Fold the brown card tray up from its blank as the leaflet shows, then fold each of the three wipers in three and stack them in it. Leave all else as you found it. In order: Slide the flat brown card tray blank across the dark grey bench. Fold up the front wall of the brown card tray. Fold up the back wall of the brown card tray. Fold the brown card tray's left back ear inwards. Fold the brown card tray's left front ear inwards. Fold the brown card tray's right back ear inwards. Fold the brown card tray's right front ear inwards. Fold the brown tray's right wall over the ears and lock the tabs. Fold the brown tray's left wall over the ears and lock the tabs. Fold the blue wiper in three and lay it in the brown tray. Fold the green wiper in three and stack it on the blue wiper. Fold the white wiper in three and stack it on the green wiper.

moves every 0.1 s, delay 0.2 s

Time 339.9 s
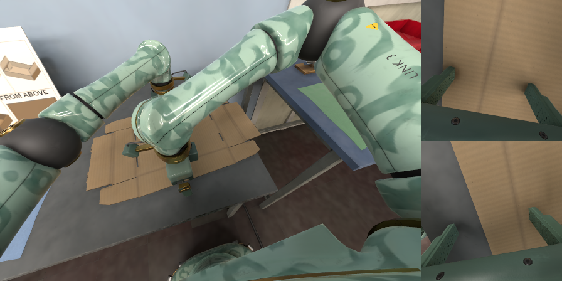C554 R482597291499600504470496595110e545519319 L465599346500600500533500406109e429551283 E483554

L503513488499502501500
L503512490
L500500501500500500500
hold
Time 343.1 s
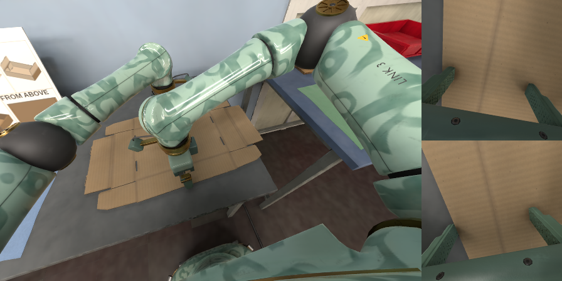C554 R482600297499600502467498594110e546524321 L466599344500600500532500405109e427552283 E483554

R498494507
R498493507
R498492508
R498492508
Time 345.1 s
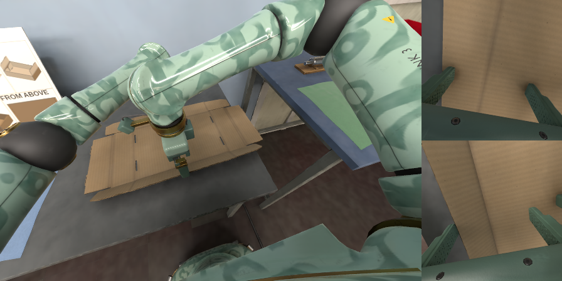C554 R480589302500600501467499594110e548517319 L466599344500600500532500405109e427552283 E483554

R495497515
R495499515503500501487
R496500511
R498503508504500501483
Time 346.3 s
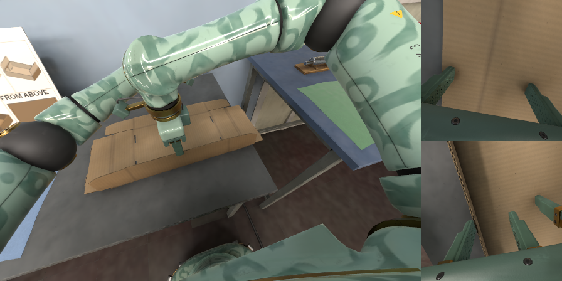C554 R478585308499600503466497594041e548516319 L466599344500600500532500405109e427552283 E483554

R498510505
R498510506
R499510504
hold
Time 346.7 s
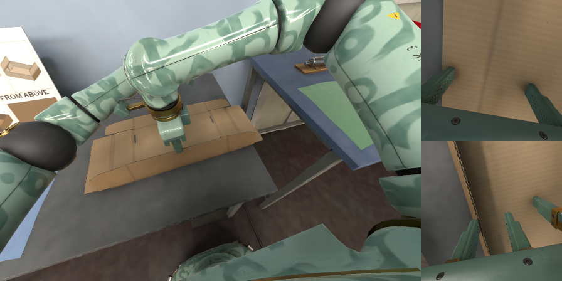C554 R478586310499600504466496594039e547517319 L466599344500600500532500405109e427552283 E483554

hold
hold
hold
R500504499
R500501499
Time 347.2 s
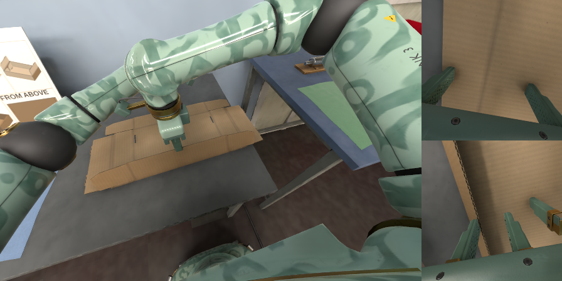C554 R477586310499600504466496594039e548517319 L466599344500600500532500405109e427552283 E483554

R500499499
R500497500
R500495499
R501495497
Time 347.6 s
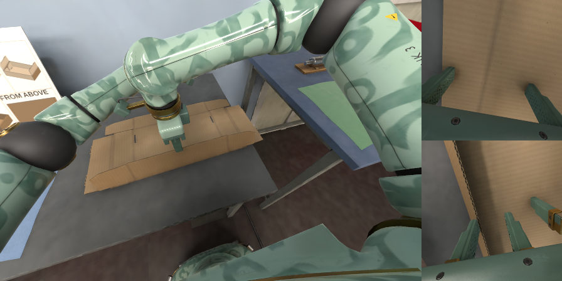C554 R478585310499600504466496594040e548516319 L466599344500600500532500405109e427552283 E483554

R501496496
R501496496
R501497497
hold
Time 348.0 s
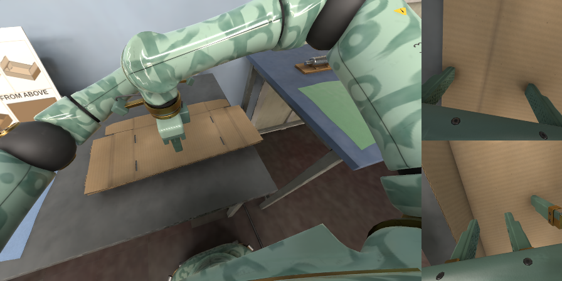C554 R478583308498600504466496594040e548514319 L466599344500600500532500405109e427552283 E483554

hold
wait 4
R499501500
hold
hold
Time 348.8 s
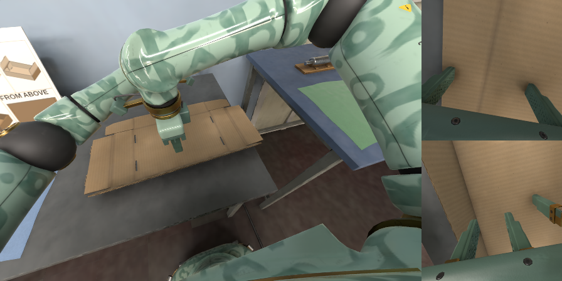C554 R478582308498600504466496594040e548514318 L466599344500600500532500405109e427552283 E483554

hold
R504501491503500501500
R507501481506500502497
R508501478506500502500
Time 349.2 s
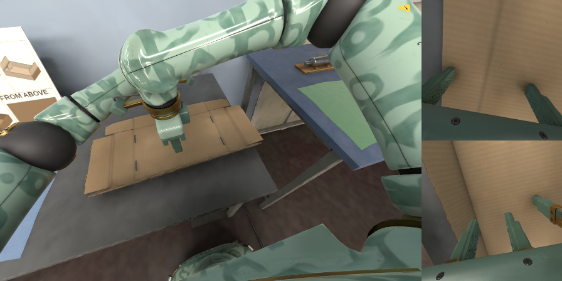C554 R479583306498600506466494594040e548513318 L466599344500600500532500405109e427552283 E483554

R508501478506500502500
R508501478506500502500
R508502480506500502500
R505508489
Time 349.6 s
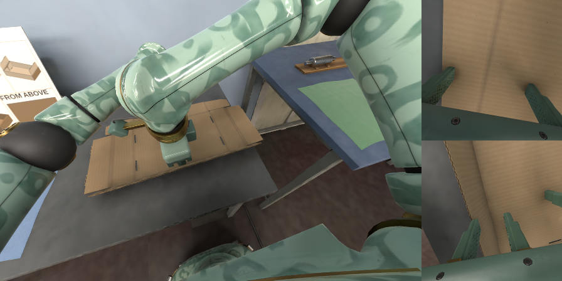C554 R482583296494598516467482593037e547508316 L466599344500600500532500405109e427552283 E483554

R501514497501500500497
R499517501500500500497
R499515503
R498507507499500500500
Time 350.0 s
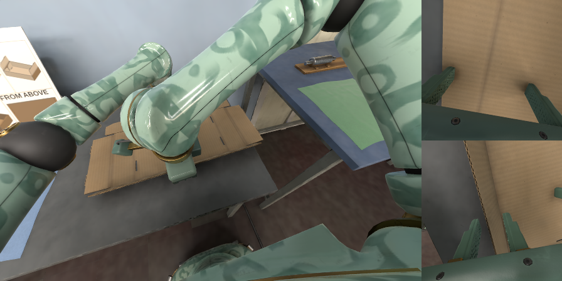C554 R483588293493598520467479592034e545509316 L466599344500600500532500405109e427552283 E483554

R496499512
R495495514
R495495514
R494496515
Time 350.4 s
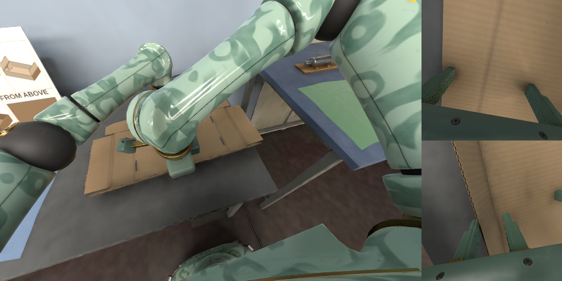C554 R482589297493598519467480592034e546511317 L466599344500600500532500405109e427552283 E483554

R494498515
R495500514
R495501514
R495503515
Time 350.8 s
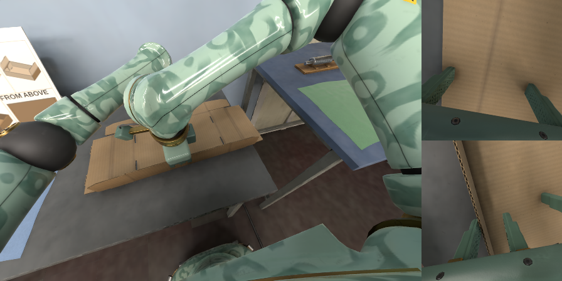C554 R480587303493598519467480592035e547512318 L466599344500600500532500405109e427552283 E483554

R495505515
R495508514
R495509512
R496510511
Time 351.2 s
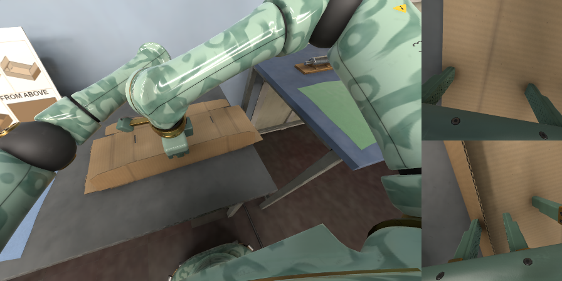C554 R478589308493598519467480592035e547515319 L466599344500600500532500405109e427552283 E483554

R496511509
R497511507
R497513507
R497515507
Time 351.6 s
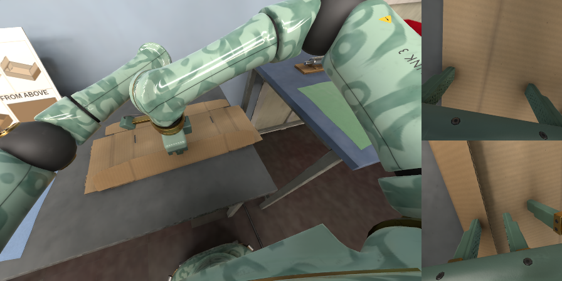C554 R477592312494598519467480592035e546518319 L466599344500600500532500405109e427552284 E483554

R497517507
R497517506
hold
hold
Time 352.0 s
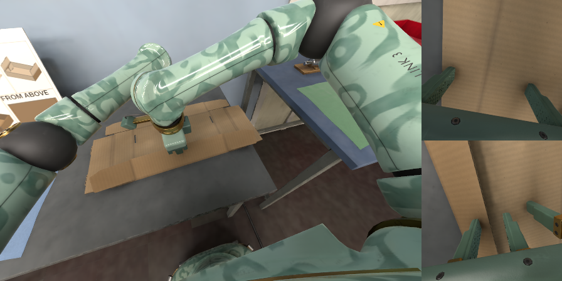C554 R476593313494598518467481592035e546519320 L465599345500600500532500405109e427552284 E483554

hold
hold
hold
hold
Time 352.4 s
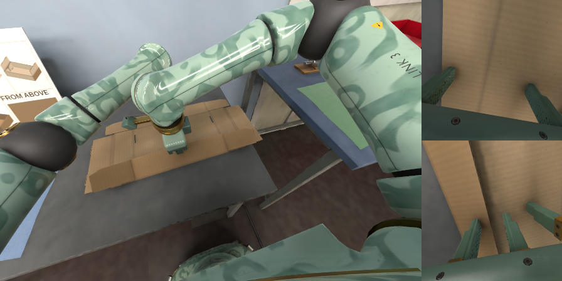C554 R476593313494598518467481592035e546519320 L466599344500600500532500405109e427552284 E483554

hold
hold
hold
hold
